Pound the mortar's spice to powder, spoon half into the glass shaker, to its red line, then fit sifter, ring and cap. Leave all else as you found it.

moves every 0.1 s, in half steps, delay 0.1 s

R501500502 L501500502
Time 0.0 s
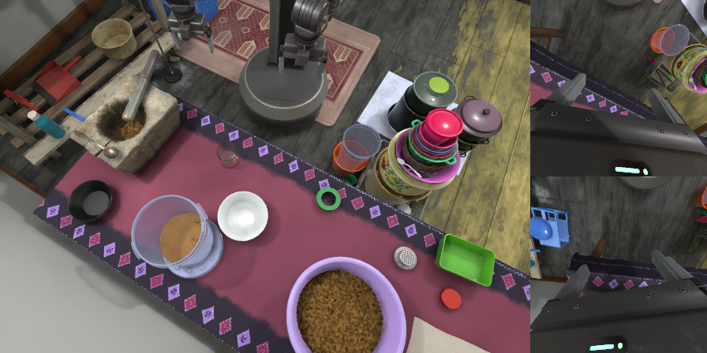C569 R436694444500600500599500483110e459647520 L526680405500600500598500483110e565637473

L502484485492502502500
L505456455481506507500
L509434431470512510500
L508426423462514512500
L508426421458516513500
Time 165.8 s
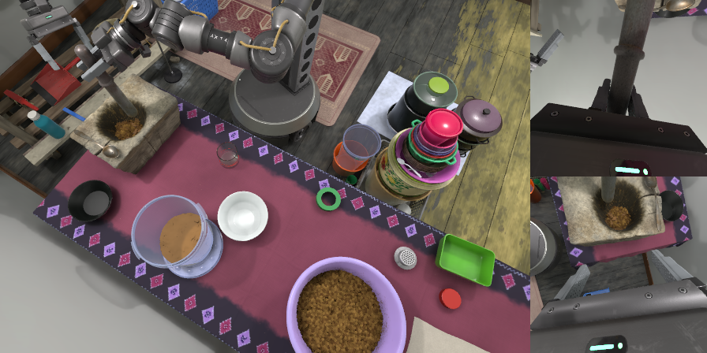C569 R355666406527585455449473418110e404626477 L383643372418535454549500413029e503632376

L495576520e483528523
L523396541e499476488
L537306552e502460477
L538332548e497472488
L533440539e501496498
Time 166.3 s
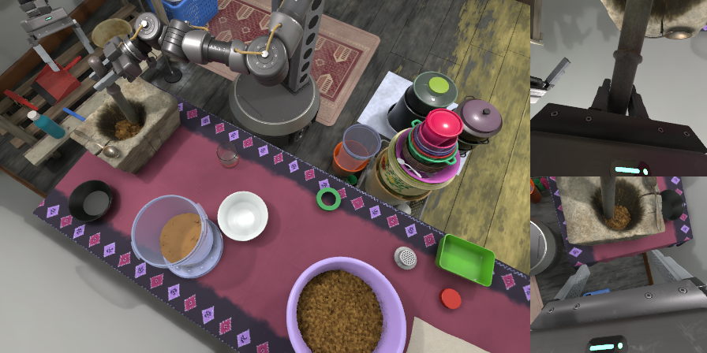C569 R355667405527585455449473418110e404626477 L382651377419535454549500413029e502635378

L506574507e506508500
L476660465e495522514
L467700447e484544531
L476530463e480502511
L492344502e480452487
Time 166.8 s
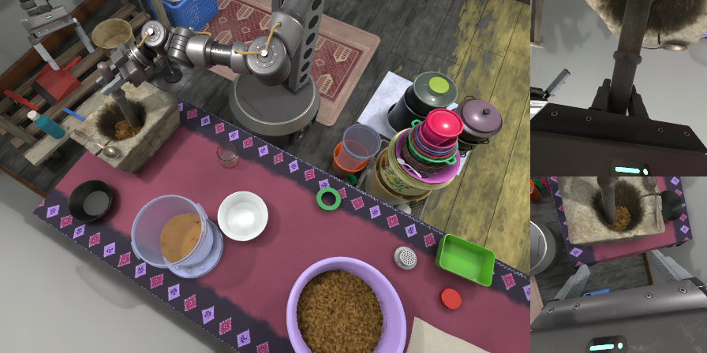C569 R355667405527585455449473418110e404626477 L381667375419534453550500413029e502638380

L498286517e475440484
L500354516
L497508505
L486644485e495538520
L484724471e488564539
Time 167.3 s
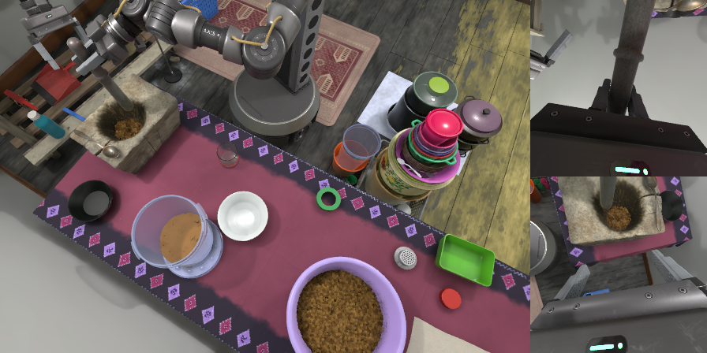C569 R355666406527585455449472418110e404626477 L379642376418535454549500413029e499631378

L494588477e490522517
L505372495e491456484
L512286505e492430471
L509332502e487446483
L509440504e489482499
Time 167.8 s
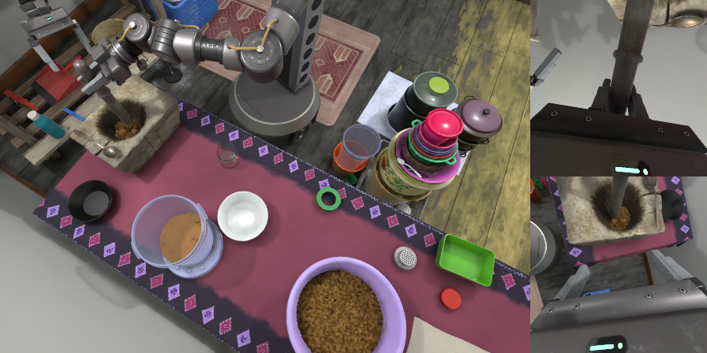C569 R355667405527585455449473418110e404626477 L377647371418535454549500413029e499630378

Le492496502
hold
hold
hold
L484492558
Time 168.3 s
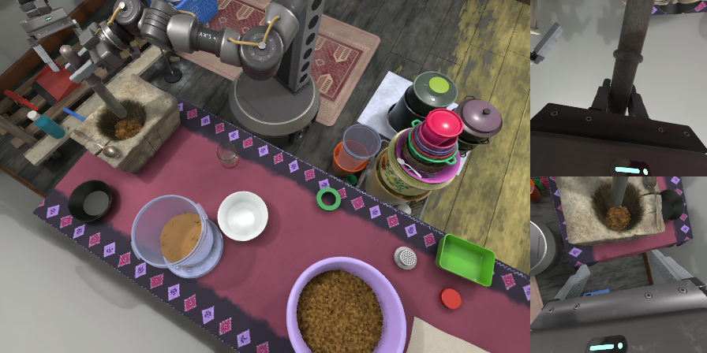C569 R355667405527585455449473418110e404627477 L377641370418535454549500413029e498628377

L467520592
L479626560e472536534
L517712479e515556517
L533604446e528520490
L516382467e506460478
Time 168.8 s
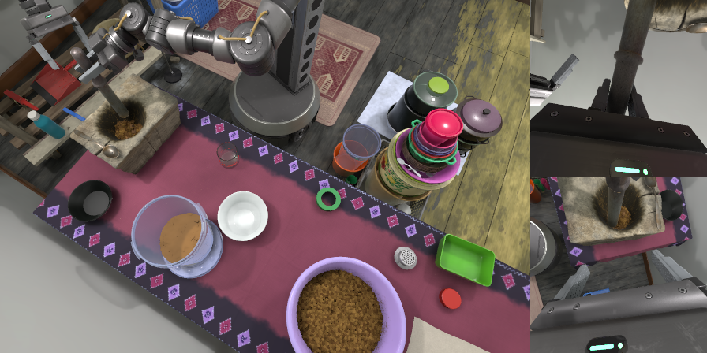C569 R354666406527585454449472418110e404626477 L374661379419534453550498413030e494634382

L496290501e485436481
L499366511e480460495
L503554505e496518509
L512708474e509570525
L506676461e500556525
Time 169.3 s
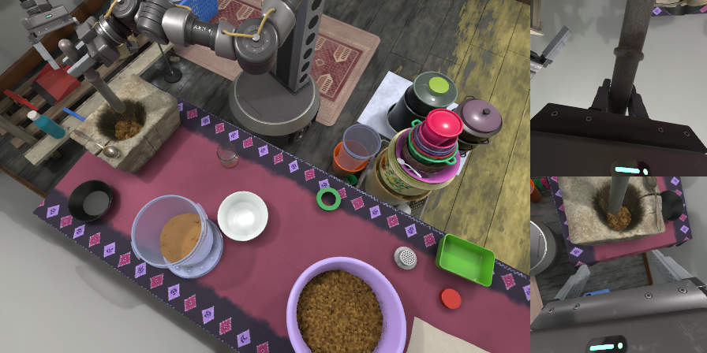C569 R355666407527585454449472418110e404627477 L374643375418534454549501413029e495628379

L473448478e465472509
L442300509e435414505
L440328524e429428519
L483510523e469502523
L544688503e525580516
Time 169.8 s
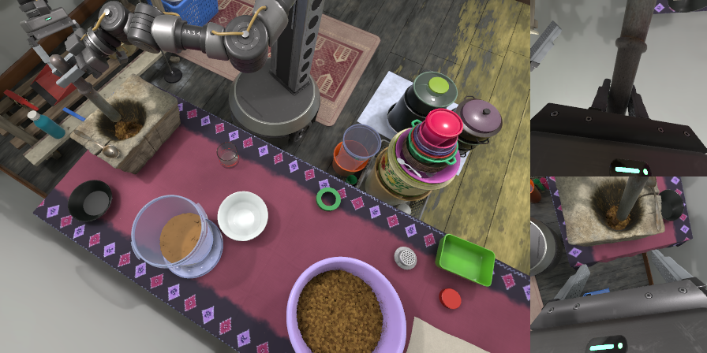C569 R355667405527585455449473418110e404627477 L366641370418534454549500413029e488624382

L575668486
L557458483e535490470
L516310498e502430468
L499330502
L511516510
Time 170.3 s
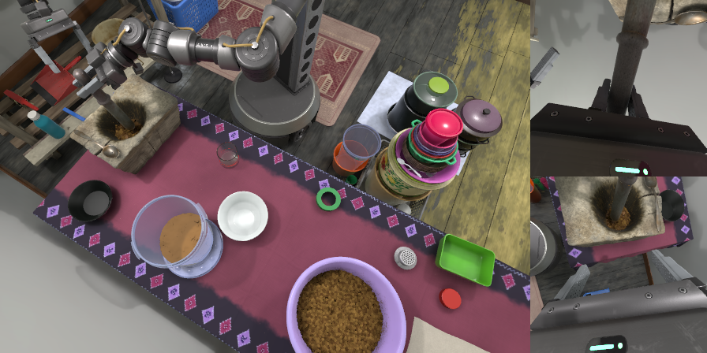C569 R355667404527585455449473418110e404627477 L373647368418534453550500413029e496627378

L531704500e517584524
L533680477e519566516
L506456453e497470488
L480318447e472414481
L468330451e461420492
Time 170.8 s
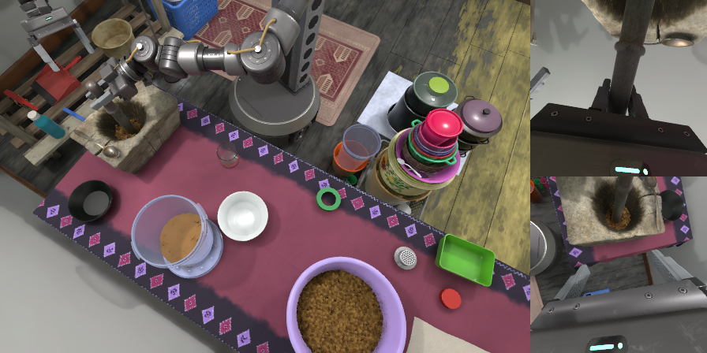C569 R355667405527585455449473418110e404626477 L376662365418535454549501413029e499632378

L492510494e479504514
L522686537e503590534
L540666556e517584524
L533460539e514496490
L522310504e500428469
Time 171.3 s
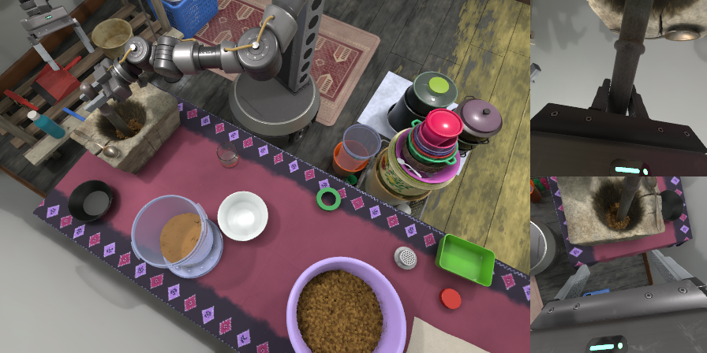C569 R355667405527585455449473418110e404626477 L375665365418534455549502413029e498634380

L512330499e492436477
L515492510e498500501
L518676522e505574528
L526702518e512584530
L535526491e523510492
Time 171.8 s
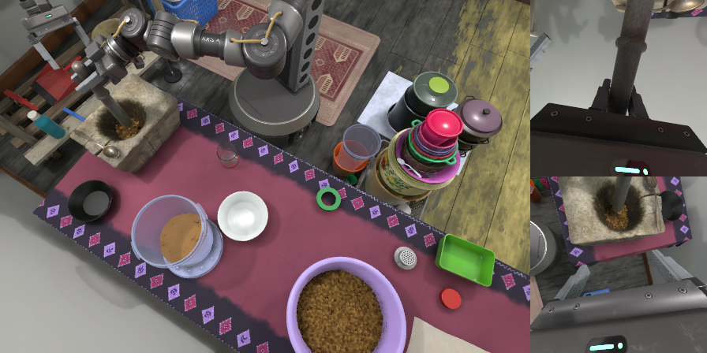C569 R355666406527585455449472418110e404626477 L378653367418534454550501413029e500630377

L541332460e527430455
L541316444e525422456
L531416461e516466481
L500604508e492548523
L466706551e456592559
